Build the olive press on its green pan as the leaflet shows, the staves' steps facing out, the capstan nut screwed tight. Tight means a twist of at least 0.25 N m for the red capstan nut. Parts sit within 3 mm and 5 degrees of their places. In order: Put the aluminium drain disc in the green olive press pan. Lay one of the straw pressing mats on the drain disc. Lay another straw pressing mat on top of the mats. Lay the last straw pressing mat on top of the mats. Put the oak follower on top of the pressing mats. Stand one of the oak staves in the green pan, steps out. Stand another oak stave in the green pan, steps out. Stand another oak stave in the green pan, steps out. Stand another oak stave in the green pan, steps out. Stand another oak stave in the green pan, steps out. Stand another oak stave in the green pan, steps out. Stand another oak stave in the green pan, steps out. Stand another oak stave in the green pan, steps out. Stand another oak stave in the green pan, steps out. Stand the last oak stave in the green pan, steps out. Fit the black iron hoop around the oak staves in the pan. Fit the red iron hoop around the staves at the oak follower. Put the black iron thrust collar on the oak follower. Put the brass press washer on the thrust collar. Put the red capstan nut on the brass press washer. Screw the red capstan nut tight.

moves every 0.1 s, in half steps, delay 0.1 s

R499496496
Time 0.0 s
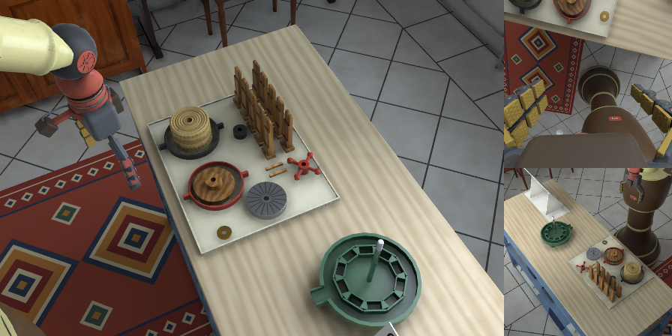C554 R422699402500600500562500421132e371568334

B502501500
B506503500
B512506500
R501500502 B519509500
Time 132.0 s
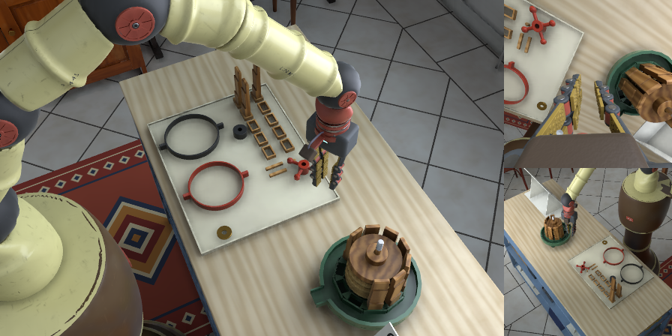C554 R523737421501600499583499444022e449598395

R446502603501464502500
R446502603501464502500
R446502603502466499500
R446502603502466499500
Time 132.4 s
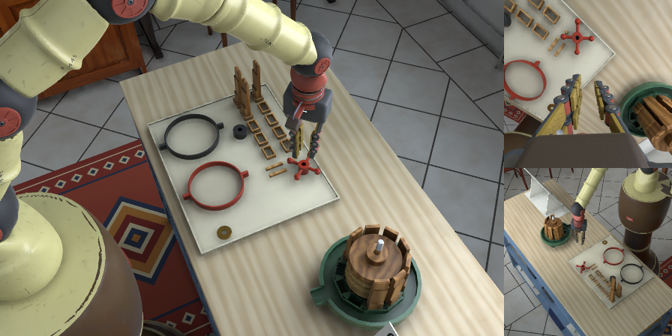C554 R513738443500600499594500467022e444599406

R445500602503464501500
R446500603501464502500
R446502603501466502500
R446504603500466500500
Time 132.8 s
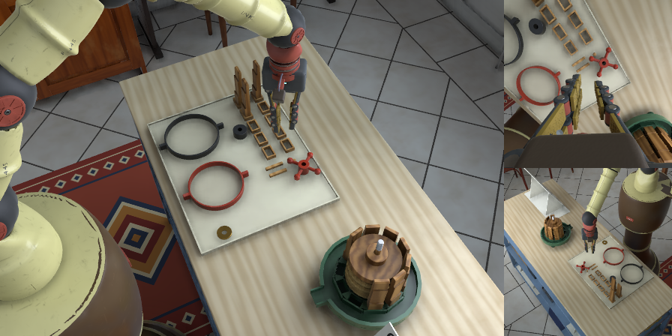C554 R501738467500600499600500495022e439602417

R445504602503464501500
R446502603503464501500
R446500603503466501500
R446504603500466500500
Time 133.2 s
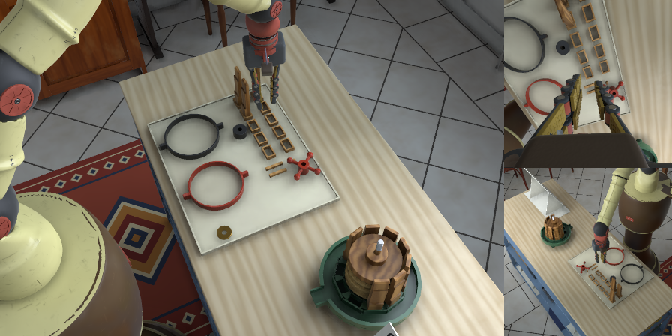C554 R490739488500600499598500520022e434606428

R447508600500466500500
R453512589503472501500
R461516574503482501500
R475520545
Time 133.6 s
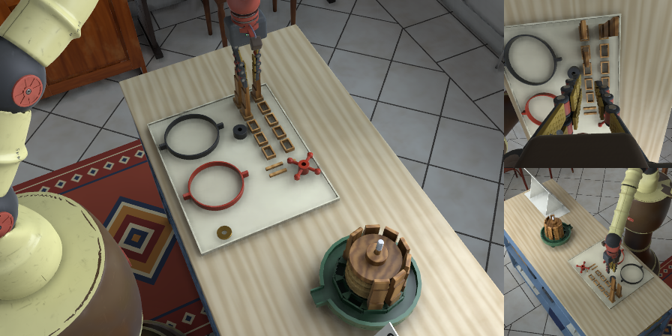C554 R482741505500600499593500538022e430614438

R486522522502498499500
R496514505
hold
hold
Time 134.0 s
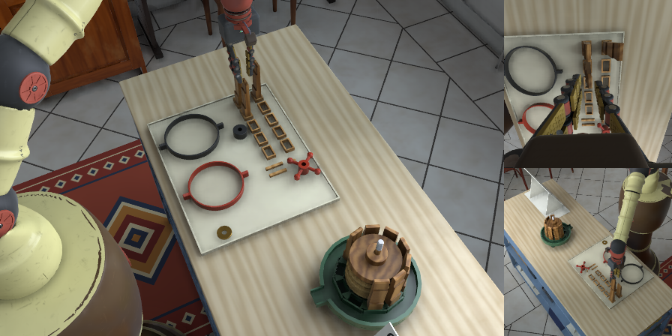C554 R479745510501600500592500540022e430616440

hold
R498510501
R498522501
R500534500
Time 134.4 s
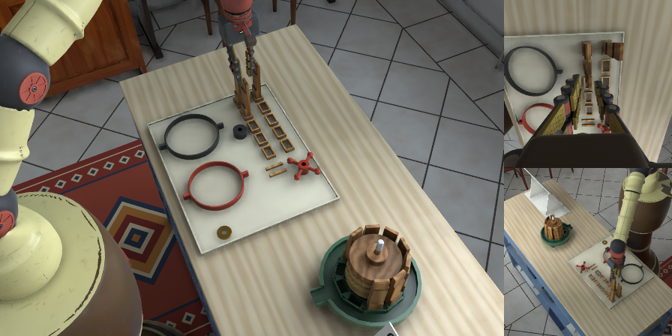C554 R479746510501600500592500540022e430618441

R501534502500500500478
R497530499
R496520501
hold
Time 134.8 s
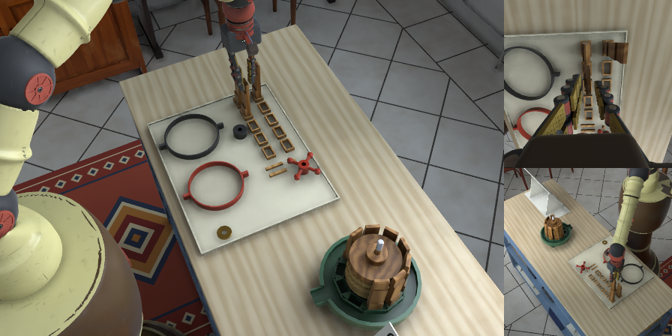C554 R480753510500600499592500540022e431621443

hold
R498498501
hold
hold
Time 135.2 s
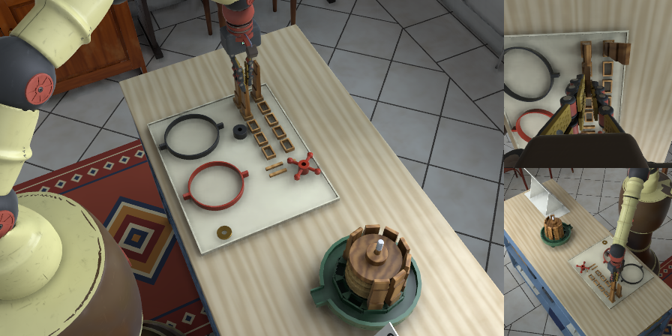C554 R480754510500600500592500540008e431622443

hold
R497484499
R497468495
R501456473500504500500
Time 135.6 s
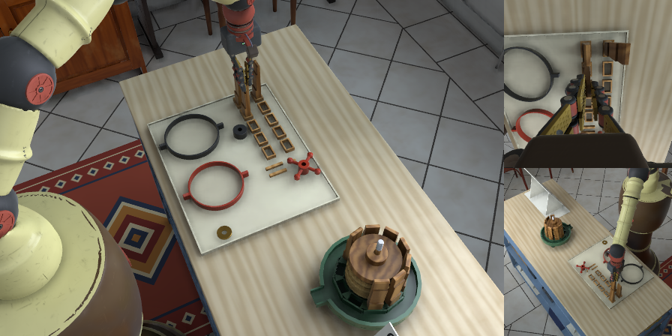C554 R480752510500600500592500540008e431620442

R504456442500506500500
R512464413500510500500
R514472395498514501500
R516482386498518501500
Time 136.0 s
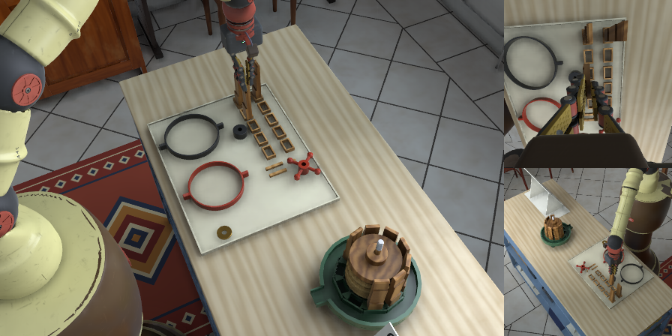C554 R482744496501600501594499534008e431608431

R514486387498518501500
R514490387497518499500
R516492386497518499500
R520490386497518499500
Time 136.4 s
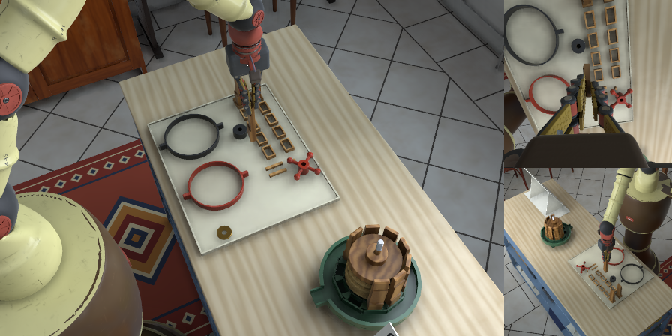C554 R486742470501600501598499520008e432599418

R524490385498518501500
R529490389497518499500
R533492391497518499500
R537492393497518499500
